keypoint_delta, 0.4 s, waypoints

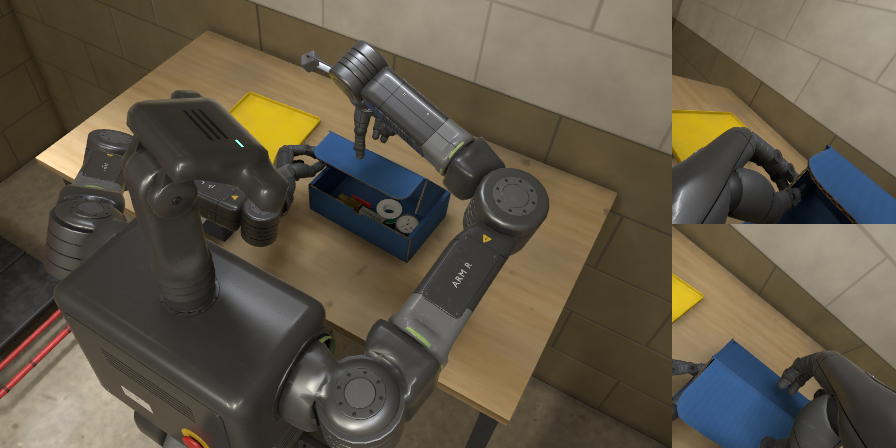R 65 789 851, -8 99 -13, 54 15 83, 55, tips 15 12 124, 23 82 125, 6 82 125, -10 40 66, -22 39 60. L -27 888 915, 79 32 53, 50 16 -85, 0, tips 18 -37 125, 25 -53 126, 8 -50 125, -10 -43 56, -22 -42 51. Base. Camera 1870, 0 77 64, 100 0 0

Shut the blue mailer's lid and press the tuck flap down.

R503501499497501498502501505t500500500m500501500r500500499l500500500 L501501501502504495497502502t496478491i497511496m497507496r500500500l500500500 B500500500
